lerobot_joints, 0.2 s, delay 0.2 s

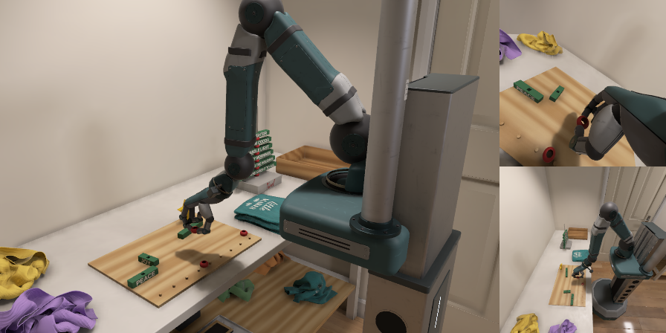R joints -17 34 143 -35 21, 433 142 834, -3 21 -98, 100 1 -2, 9, tips 18 29 107, 18 63 108, 6 44 65. Torso joints 647. Base. Camera -283 837 1371, 57 -75 -33, -80 -61 0
{"j1.pos": -17.1, "j2.pos": 34.3, "j3.pos": 142.9, "j4.pos": -34.6, "j5.pos": 20.6, "grip.pos": 9, "thumb_x.pos": 17.7, "thumb_y.pos": 29.4, "thumb_z.pos": 106.6, "index_x.pos": 18.0, "index_y.pos": 62.7, "index_z.pos": 107.8, "middle_x.pos": 6.3, "middle_y.pos": 43.8, "middle_z.pos": 64.5, "t1.pos": 647.0, "forward.pos": 0.0, "left.pos": 0.0, "turn_left.pos": 0.0}

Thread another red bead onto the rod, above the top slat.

{"j1.pos": -3.8, "j2.pos": 24.5, "j3.pos": 142.0, "j4.pos": -23.5, "j5.pos": 19.0, "grip.pos": 6, "thumb_x.pos": 17.4, "thumb_y.pos": 30.9, "thumb_z.pos": 105.2, "index_x.pos": 17.9, "index_y.pos": 58.7, "index_z.pos": 106.4, "middle_x.pos": 6.2, "middle_y.pos": 43.8, "middle_z.pos": 64.4, "t1.pos": 647.0, "forward.pos": 0.0, "left.pos": 0.0, "turn_left.pos": 0.0}
